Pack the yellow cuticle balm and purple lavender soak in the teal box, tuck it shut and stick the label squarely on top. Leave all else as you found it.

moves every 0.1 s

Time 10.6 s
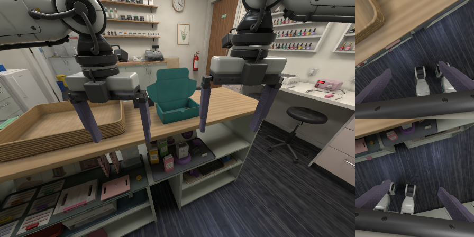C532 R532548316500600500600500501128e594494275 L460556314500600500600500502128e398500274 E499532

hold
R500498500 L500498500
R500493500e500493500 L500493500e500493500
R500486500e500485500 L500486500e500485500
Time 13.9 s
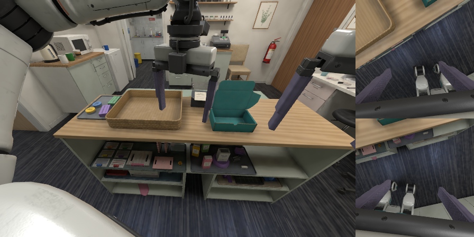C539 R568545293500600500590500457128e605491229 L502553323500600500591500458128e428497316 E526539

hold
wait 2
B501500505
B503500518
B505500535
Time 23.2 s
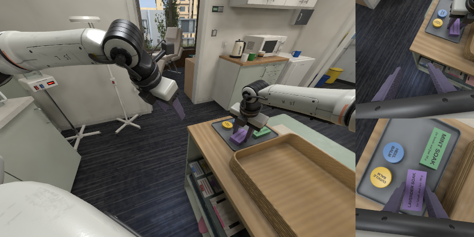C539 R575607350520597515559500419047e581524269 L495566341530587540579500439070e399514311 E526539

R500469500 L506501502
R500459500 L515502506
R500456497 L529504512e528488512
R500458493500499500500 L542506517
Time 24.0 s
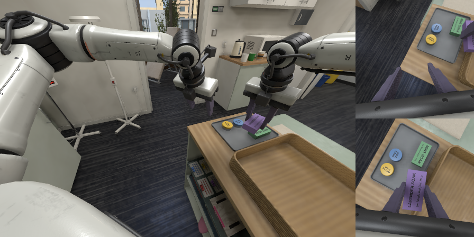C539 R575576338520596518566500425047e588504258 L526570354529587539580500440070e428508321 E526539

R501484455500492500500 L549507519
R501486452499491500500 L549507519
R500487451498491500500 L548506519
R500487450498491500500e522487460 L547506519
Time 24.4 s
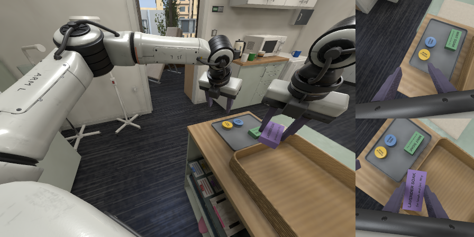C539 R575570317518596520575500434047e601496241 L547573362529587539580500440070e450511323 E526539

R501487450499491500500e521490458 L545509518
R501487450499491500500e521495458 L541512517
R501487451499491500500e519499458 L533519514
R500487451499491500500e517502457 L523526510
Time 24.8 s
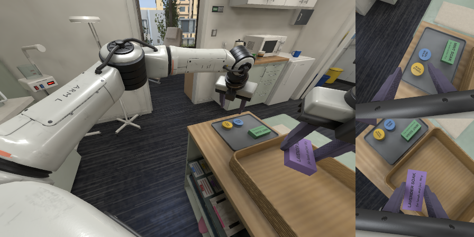C539 R576564295515596523584500445047e610493222 L563581369530587539580500440070e470518321 E526539

R500487451498491500500e516505457 L512533506
R500488454498491500500e514508460 L504536504
R500491465499493500500e510508470 L501530502
R501494478499496500500e506506481 L501520501
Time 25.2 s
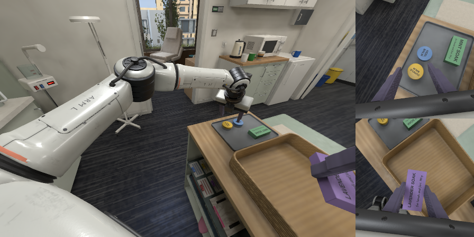C539 R576559277512596525590500456047e616496204 L565594370530587540580500440070e474526321 E526539

R500497489e503503491 L500510501
R500500497499499500500e500501498
R500500500 L500500500
hold
hold
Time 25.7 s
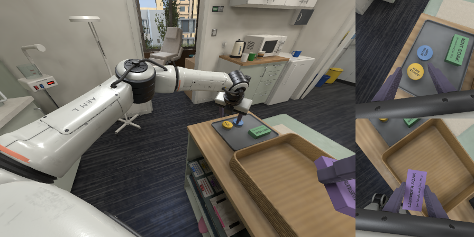C539 R576559275512596524590500457047e617497202 L565596370530587540580500440070e474527321 E526539

hold
L500504501
L500508501
L501514502500501500500
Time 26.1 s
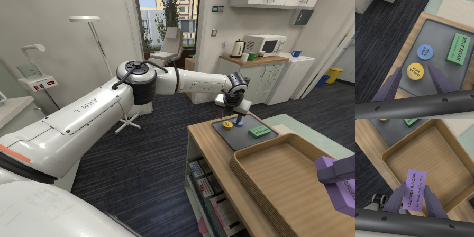C539 R576559275512596524590500457047e617497202 L565598370530587540580500439070e474528321 E526539

L502517503
L502519503
L501519502
L500516500
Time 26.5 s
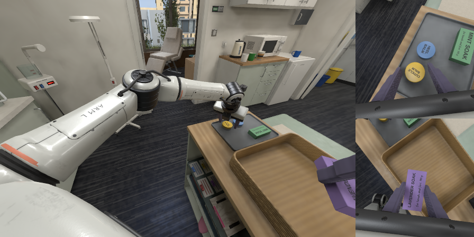C539 R576559275512596524590500457047e617497202 L566605371530587539579500439070e476533321 E526539

L500512500
L500506500
L500502500
hold
L500500500500500500474
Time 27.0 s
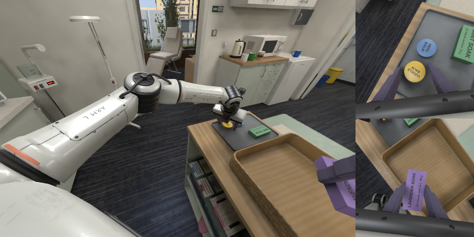C539 R576559275512596524590500457047e617497202 L566609371531587540579500439070e476535321 E526539

hold
hold
hold
hold
hold
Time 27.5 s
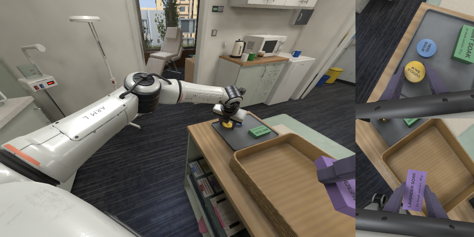C539 R576559275512596524590500457047e617497202 L566609371530587540579500439052e476535321 E526539

L500492500
L500481500
L500467500
L500457499
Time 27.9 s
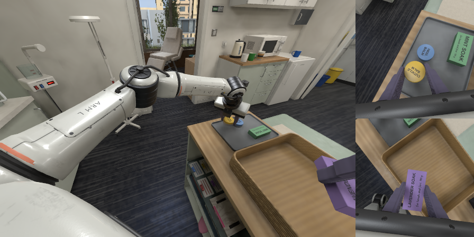C539 R576559275512596524590500457047e617497202 L566598371531587540579500439052e475531321 E526539

L497454497e494472498
L492457495
L484463491500499500500
L477470486500498500500
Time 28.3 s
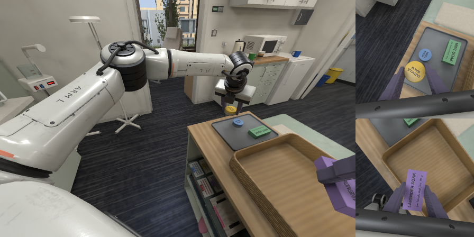C539 R576559275512596524590500457047e617497202 L561580368531586540580500440052e470519321 E526539

L469477480500497500500
L462484475499497500500
L457488473499497501500
L455489472499496501500
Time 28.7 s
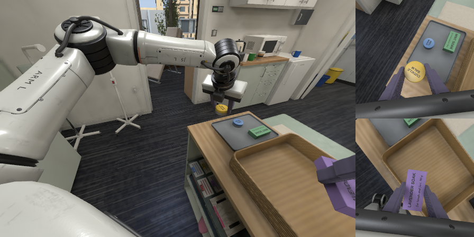C539 R576559275512596524590500457047e617497202 L544573357529586542582500443052e452510323 E526539

L455489472499496501500
L455489472499497501500
L455489471499497501500
L455489471499496500500e460490490
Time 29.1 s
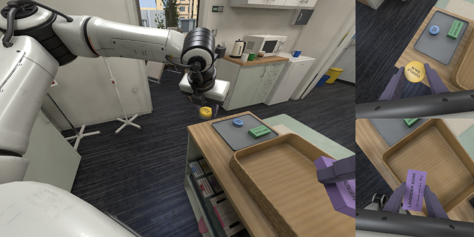C539 R576559275512596524590500457047e617497202 L524568344527586543585500448052e434505321 E526539

L455489471499496500500e461491488
L455490471499496501500e462494487
L455490472499496501500
L455489472499496501500
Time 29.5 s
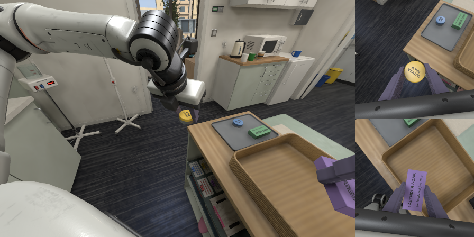C539 R576559275512596524590500457047e617497202 L507563333525586544588499452052e416502315 E526539

L455489472499497501500
L457490473499497501500
L467492479499497501500
L479495486
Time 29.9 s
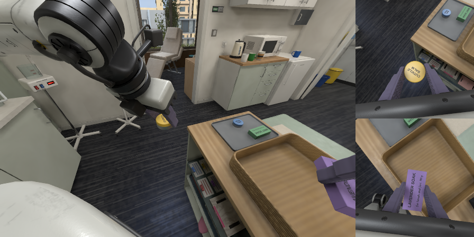C539 R576559275512596524590500457047e617497202 L489559321523586545590499456052e401505308 E526539

L490498493
L497500498500499501500e499497498
Le501496499
hold
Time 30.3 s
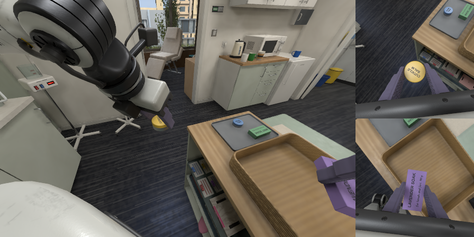C539 R576559275512596524590500457047e617497202 L487558320522587545590500457052e399505306 E526539

hold
B499500506
B496500517
B494500529
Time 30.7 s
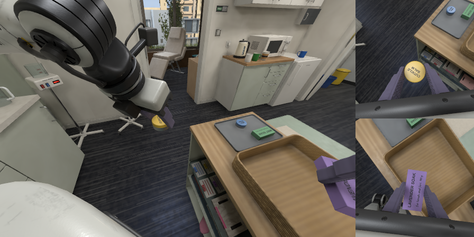C539 R576559275512597524590500457047e617497201 L487558320522587545590500457052e400505307 E526539

R499499500 L498499499 B492500540
B490499550
L499500500 B488499559
R499500500 B487499566
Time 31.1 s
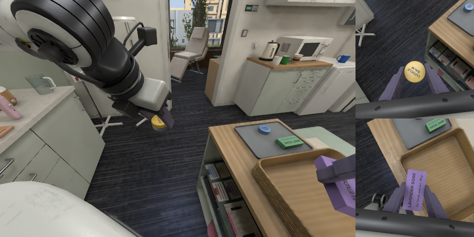C539 R576559276512597523590500457047e617497200 L487558320522587545590500457052e401505309 E526539

B486499571
B486499574
B486499575
B485499575
